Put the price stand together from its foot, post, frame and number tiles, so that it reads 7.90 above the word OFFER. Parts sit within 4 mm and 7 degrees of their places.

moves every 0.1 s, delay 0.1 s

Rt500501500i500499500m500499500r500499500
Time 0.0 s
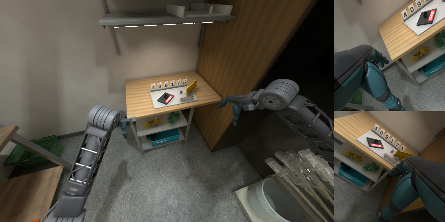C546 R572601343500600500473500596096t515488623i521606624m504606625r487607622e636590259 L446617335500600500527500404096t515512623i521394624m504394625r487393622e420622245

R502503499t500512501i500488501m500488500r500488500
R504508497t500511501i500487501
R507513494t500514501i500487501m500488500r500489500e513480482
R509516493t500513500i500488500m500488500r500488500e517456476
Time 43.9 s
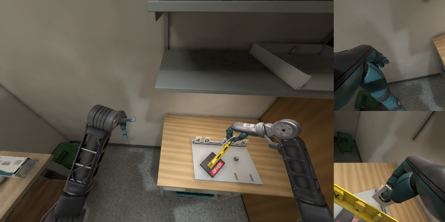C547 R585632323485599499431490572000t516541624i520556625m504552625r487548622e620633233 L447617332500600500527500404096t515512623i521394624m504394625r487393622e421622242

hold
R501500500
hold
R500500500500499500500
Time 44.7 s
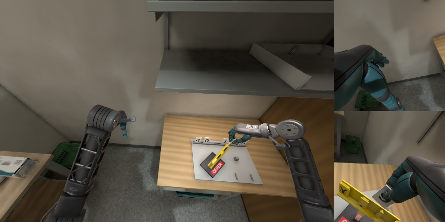C547 R587632321485599496425491566000t516541624i520555625m504552625r487548622e621632233 L447617332500600500528500404096t515512623i521394624m504394625r487393622e421622242

R500503499498493499500
R501503499498494498500
R500504500499496499500
R500506500499498500500
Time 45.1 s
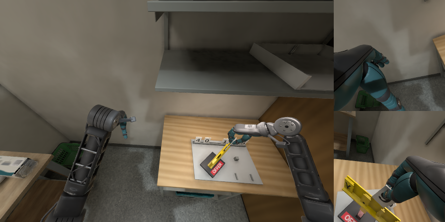C547 R587633321488599492419495559000t516541624i520555625m504552625r487548622e623630235 L447617332500600500528500404096t515512623i521394624m504394625r487393622e421622242

R499506501
R498504502500499500500
R497503504
R498504503
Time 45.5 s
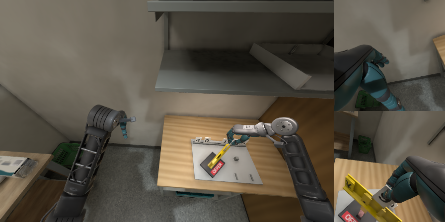C547 R586635321487599491418495557000t516541624i520555625m504552625r487548622e623630236 L447617332500600500527500404096t515512623i521394624m504394625r487393622e421622242

R500505501500501499500
R501506500500502499500t498516494m500493497
R501506501500504500500
R501505502500504500500
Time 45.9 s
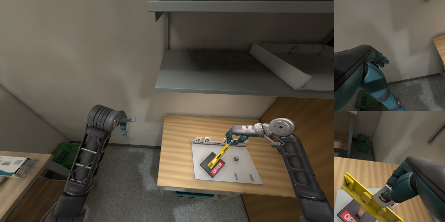C547 R586637322488599491419496558000t515541624i520555625m504552625r487548622e622630235 L447617332500600500527500404096t515512623i521394624m504394625r487393622e421622242

R500505500500502498500
R499504499
hold
hold
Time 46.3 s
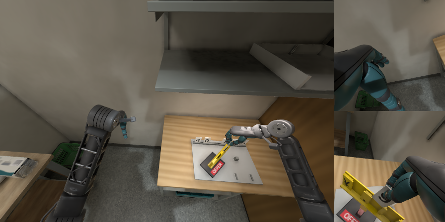C547 R586640322489599491421497561000t515541625i520555625m503551625r487548622e622631234 L447617332500600500527500404096t515512623i521394624m504394625r487393622e421622242

hold
R498503499501499497500
R497507498502498495500
R495512497503498494500
R495515497504498493500
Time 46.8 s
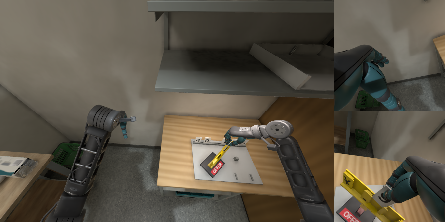C547 R586641322493600493420499560000t515541625i520555625m503551625r487548622e622631233 L447617332500600500527500404096t515512623i521394624m504394625r487393622e421622242

R496518498503499495500
R498520499501500497500
R499517500
R499512500500500499500t498512496i500492497m501495497
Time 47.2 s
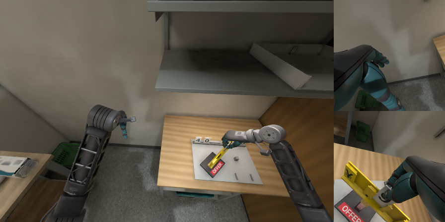C547 R584648321501600496419503559000t515541625i520555625m503551625r487548622e622632230 L447617332500600500527500404096t515512623i521394624m504394625r487393622e421622242

R499506501t499504499i500497499m500498499r500499500
Rt500499500i500501500m500501500r500501500
R500502499t500497500i500504500m500504501r500504500
R500502499t500496500i500505500m500506501r500506500
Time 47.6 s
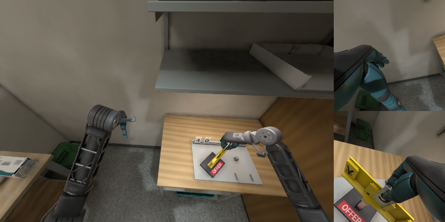C546 R584651322502600497419503559000t515539625i520555625m503551625r487547622e621633229 L447617332500600500527500404096t515512623i521394624m504394625r487393622e421622242

Rt499490499i500511500m500515501r500513500
Ri501506500m500514500r500510500
Rt500495499i501502500m501515501r500510500
Rt500499500m501510501
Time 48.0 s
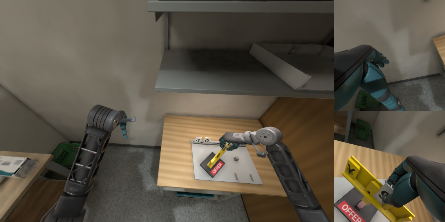C546 R584651322502600497419503559017t515531624i520565625m504561624r487559621e621633229 L447617332500600500527500404096t515512623i521394624m504394625r487393622e421622241

Ri500499500m500501501
Rm500496500
Rm500495500
Rm500497500
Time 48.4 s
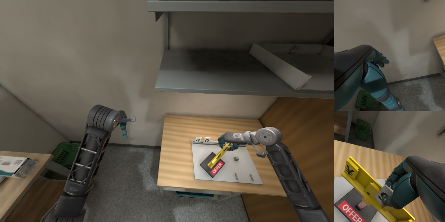C547 R584652321501600496419503559021t515530624i521563625m504567625r487564621e621633229 L447617332500600500527500404096t515512623i521394624m504394625r487393622e421622242

hold
hold
R500495500
R500490501500501500500
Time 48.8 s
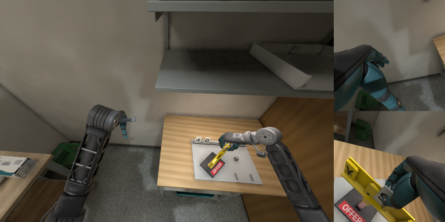C547 R584652321501600496419503559019t515530624i521564625m504564625r487564621e621633229 L447617332500600500527500404096t515512623i521394624m504394625r487393622e421622242

R504484504500502500500
R508481508500504500500t500501500r500499500
R517482515500507500500t501505499i500498500m500499500
R525487521500510500500t500501500i500501500m499500500
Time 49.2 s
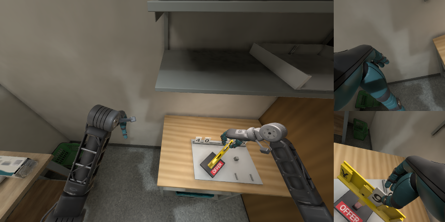C547 R586645324501600496422503562019t515530624i521563625m504564625r487564621e623631232 L447617332500600500527500404096t515512623i521394624m504394625r487393622e421622242

R532498526500514499500t500505499i500497500m500498500
R535507530501518499500t500498500i501500500m500499500
R536516530501519500500i500499500
R535521530501520500500t500497501i500501500
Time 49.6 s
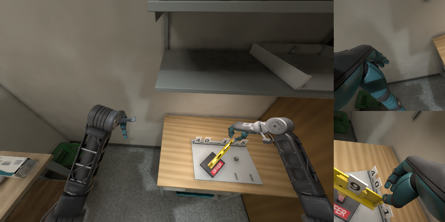C547 R598644334501600496435503576014t515534624i521562625m504563625r487563621e624628237 L447617332500600500527500404096t515512623i521394624m504394625r487393622e421622242

R533527528500521499500
R530531527500522499500
R528536525501522499500
R526539523501522498500
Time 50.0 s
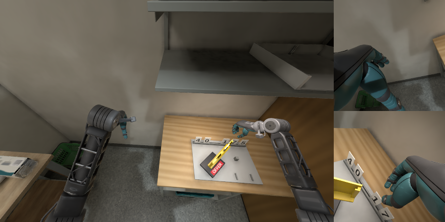C547 R614656347499600496464503593017t515531625i521563625m504563625r487563621e622629240 L447617332500600500528500404096t515512623i521394624m504394625r487393622e421622242

R525541519501521498500
R523541517501520499500
R520539513501518499500
R517535510501515499500
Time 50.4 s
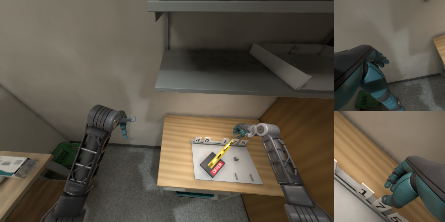C547 R624673355499600497493503600017t515531625i521563625m504563625r487563621e617632244 L447617332500600500528500404096t515512623i521394624m504394625r487393622e421622242

R512526506500510499500
R507517503500506499500
hold
R501503500
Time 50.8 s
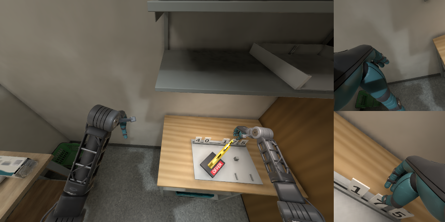C546 R629682358500600497507503600017t515531625i521563625m504563625r487563621e613634246 L447617332500600500528500404096t515512623i521394624m504394625r487393622e421622242

hold
hold
R500504500
R501509500
R501515500
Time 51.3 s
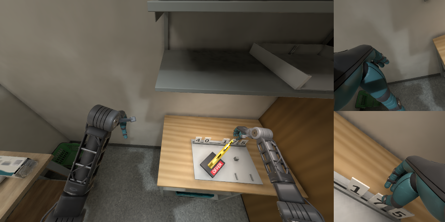C547 R629683358500600497507503600017t515531625i521563625m504563625r487563621e613634246 L447617332500600500527500404096t515512623i521394624m504394625r487393622e421622242

R501519500t500506500i500495500m500495500r500495500
R500517500
R499512500t500506500i500495500m500495500r500495500
R500506500t500506500i500495500m500495500r500495500
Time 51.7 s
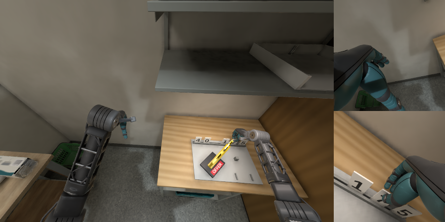C547 R630690358500600497507503600010t515535625i521559625m504559625r487560622e611635247 L447617332500600500527500404096t515512623i521394624m504394625r487393622e421622242

Rt500505500i500495500m500495500r500495500
Rt500500499i500495500m500495500r500495500
Rt500504499i500499500m500500499r500494500
Rt501510497i500497498m500499499
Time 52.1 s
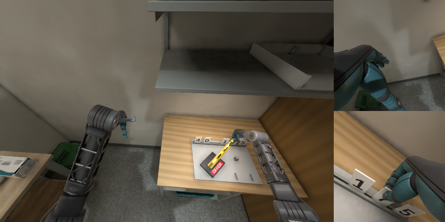C547 R629691358500600497507503600001t515538625i521554626m504554626r487554622e611635247 L447617332500600500527500404096t515512623i521394624m504394625r487393622e421622242

Rt501517494i499494497m500498498r501498499
R500499500t502520492i499492496m500496498r501496498
R500494500t502519493r501495498
R500489501r501495498
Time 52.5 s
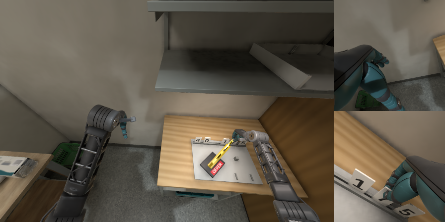C547 R630692358500600497507503600000t515539624i521553625m504553625r487553622e611635247 L447617332500600500527500404096t515512623i521394624m504394625r487393622e421622242

R500491501
hold
hold
hold
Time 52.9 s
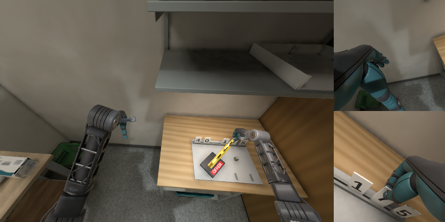C547 R629689358500600497506503600000t515540624i521553625m504553624r487552622e612635247 L447617332500600500527500404096t515512623i521394624m504394625r487393622e421622242

R500495500
R500488500
R501478498501500501500
R500471494501499501500e506499492
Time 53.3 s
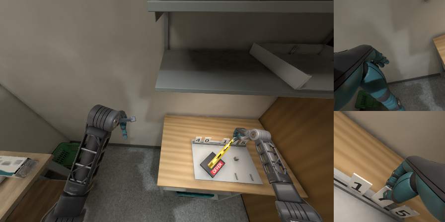C547 R629686358500600497507503600000t516541624i521554625m504553624r488551622e612634246 L447617332500600500527500404096t515512623i521394624m504394625r487393622e421622242

R498464486501496501500t500516494i499489496r500499499e509499485
R494461478501493501500
R491461469501489502500
R486463462501487502500
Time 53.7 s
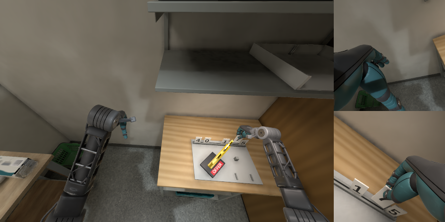C546 R628672352499600499501501600000t516541624i520554625m504553624r488550621e616634240 L447617332500600500527500404096t515512623i521394624m504394625r487393622e421622241

R481466460501486502500
R476469460501486503500
R472470462501485504500
R469470463501485504500r500499500
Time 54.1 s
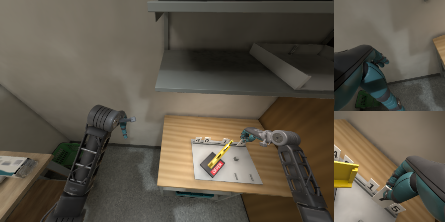C547 R620657336497600501482498598000t515541624i520554625m504553624r488551621e621634226 L447617332500600500527500404096t515512623i521394624m504394625r487393622e421622241

R466471466501485504500
R463471468501485504500
R460472472501484504500
R457473475500484504500
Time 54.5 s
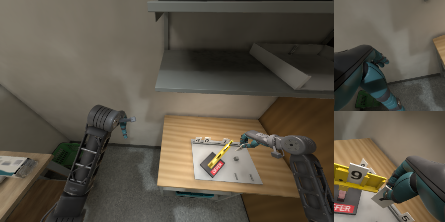C547 R606645321492600502461495592000t515541624i520554625m504553624r487551621e621635217 L447617332500600500527500404096t515512623i521394624m504394625r487393622e421622241

R454475480500484504500
R452478485500484504500
R454484490500484504500
R459489494500486503500e498501516
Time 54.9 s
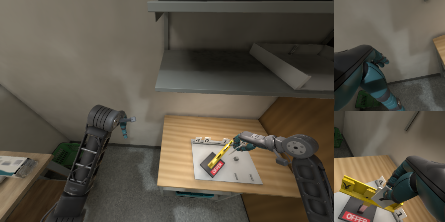C547 R587634312487599501441492581000t515541624i520554625m504553624r487551621e621634218 L447617332500600500528500404096t515512623i521394624m504394625r487393622e421622241

R470494498500490503500
R481498500500494502500
R491500500
hold
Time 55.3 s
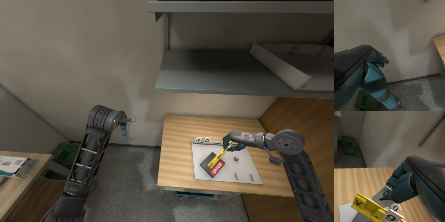C546 R574631311484599499431489571000t515541624i520554625m504553624r487551621e621634223 L447617332500600500528500404096t515512623i521394624m504394625r487393622e421622241

hold
hold
hold
R500502499499498500500
R500504498498497500500
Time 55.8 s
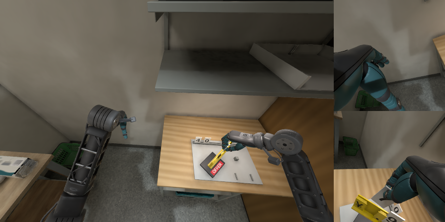C547 R573631311483599499430489570000t515541624i520554625m504553624r487551621e621635224 L447617332500600500527500404096t515512623i521394624m504394625r487393622e421622241

R500505498498497500500t499516494r500500501
R500505499498497500500
R500505499499497500500
R500505500r500497499
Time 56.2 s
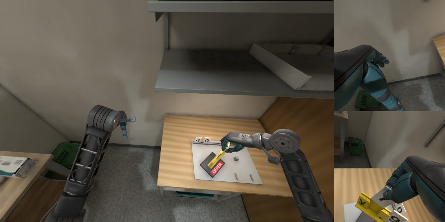C547 R573633310484598495426491567000t515541624i520554625m504553624r487552623e621634224 L447617332500600500528500404096t515512623i521394624m504394625r487393622e421622241

R499505501
R498505503500499500500
R498504503r500499500
R499504502500500500500
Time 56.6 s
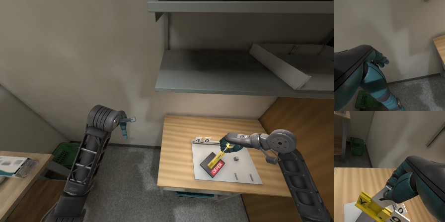C547 R572636310484599494425491566000t515541624i520554625m504553624r487551622e621634224 L447617332500600500528500404096t515512623i521394624m504394625r487393622e421622241

R500505501500501500500
R500506501500503500500
R501505502500504499500
R501505501499503499500
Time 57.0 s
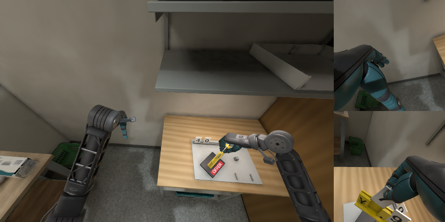C547 R572638311484599495427491568000t515541624i520554625m504553624r487551623e620635223 L447617332500600500527500404096t515512623i521394624m504394625r487393622e421622241

R500505500500502498500
R499505499
R499503499500500499500
hold
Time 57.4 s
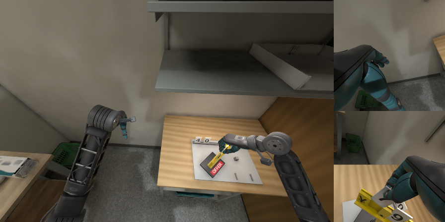C547 R572640311486599495428493570000t515541624i520554625m504553624r487551623e620635222 L447617331500600500527500404096t515512623i521394624m504394625r487393622e421622241

hold
hold
R498502499502499497500
R496506498503499495500
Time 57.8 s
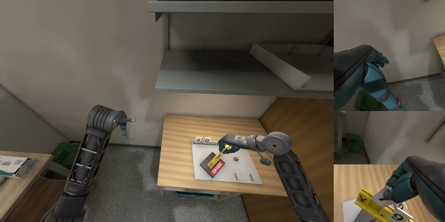C547 R572640311486599495428493569000t515541624i520554625m504553624r487551623e620635222 L447617332500600500527500404096t515512623i521394624m504394625r487393622e421622241

R494511496504500493500
R494515496504500492500
R495518497503499494500
R497519499502499497500
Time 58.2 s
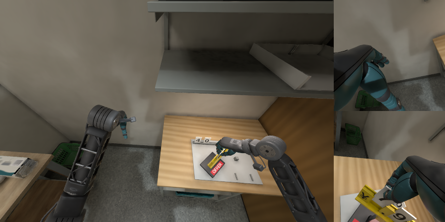C547 R571645310497600500427497568000t515541624i520554625m504553624r487551623e621635220 L447617331500600500528500404096t515512623i521394624m504394625r487393622e421622241

R498517499
R499513499500500499500t500512496i500492497m501498499r500499499
R499507499t500504499i500497499m500499500r500500499
Rt500499500i500501500m500501500r500501500
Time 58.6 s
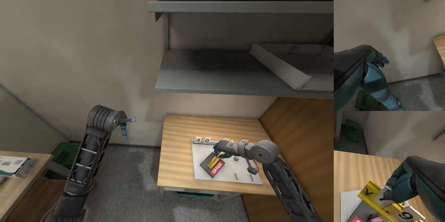C547 R570651310499600501427498568000t515540625i520554625m504553624r486551622e620636217 L447617332500600500527500404096t515512623i521394624m504394625r487393622e421622241

R500500500t500497500i500503500m499503500r500504500
Rt500495500i500505500m500505500r500506500
Rt500491499i500509499m500509500r500514500
Rt500493500i501506500m500506501r501509499
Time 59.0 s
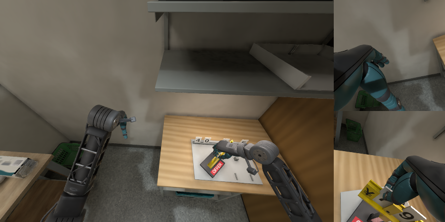C547 R570652310499600501427498568007t515536625i520558625m504557624r486556622e620636216 L447617332500600500527500404096t515512623i521394624m504394625r487393622e421622241

Rt500496500m500504501
hold
hold
R500495500
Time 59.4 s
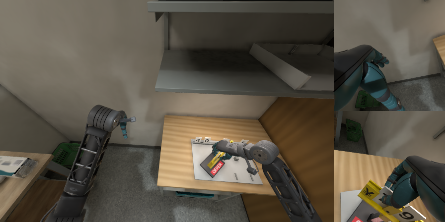C547 R570652310499600501427498568017t515530625i521563625m504562625r487563621e620636216 L447617332500600500527500404096t515512623i521394624m504394625r487393622e421622241

R500489501t500499500m500501500r500501500
R500484506500502499500
R500482513499505498500
R500486525497510497500
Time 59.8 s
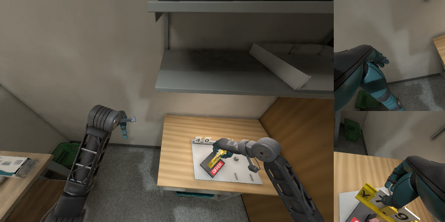C547 R570647311500600501428499570018t515530625i521563625m504563625r487564621e621635219 L447617331500600500527500404096t515512623i521394624m504394625r487393622e421622241

R502494535495514497500
R504507542494517496500
R507520545493519495500
R508529544493520495500
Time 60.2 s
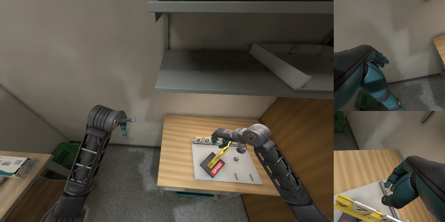C546 R571647326504600493445509583019t515530625i521563625m504563625r487564621e621632234 L447617332500600500528500404096t515512623i521394624m504394625r487393622e421622241

R509535542494520496500
R509539539494520497500
R508541538493519498500
R506542537493519498500
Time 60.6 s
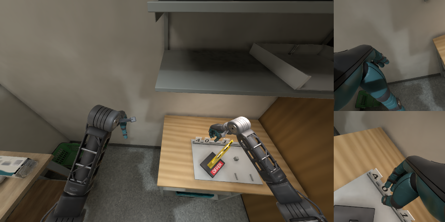C547 R576661343505598480472520594019t515530625i521563625m504563625r487564621e614632248 L447617331500600500528500404096t515512623i521394624m504394625r487393622e421622241

R504543536493519498500
R502540531493517498500
R501534527495515499500
R500525520497511500500
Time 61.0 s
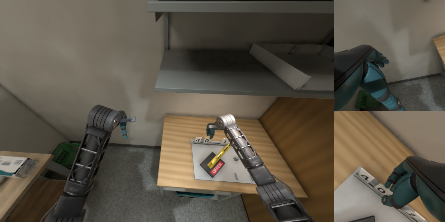C547 R577677357501595468498532595019t515530625i521563625m504563625r487564621e602632261 L447617332500600500528500404096t515512623i521394624m504394625r487393622e421622241

R499516512498507500500
R499508505
hold
hold
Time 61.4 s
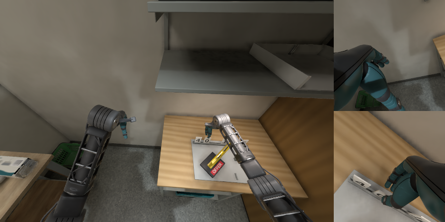C546 R577683362498594466506534594019t515530625i521563625m504563625r487564621e595631267 L447617332500600500528500404096t515512623i521394624m504394625r487393622e421622241

hold
R500505500
R500510499
R500516498
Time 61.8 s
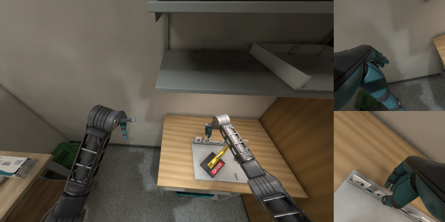C547 R577685362498594466506534594019t515530625i521563625m504563625r487564621e595631266 L447617332500600500527500404096t515512623i521394624m504394625r487393622e421622241

R500520498t500506500i500496500m500495500r500496500
R500518499
R500513500t500506500i500495500m500495500r500496500
R500506500t500506500i500495500m500495500r500496500
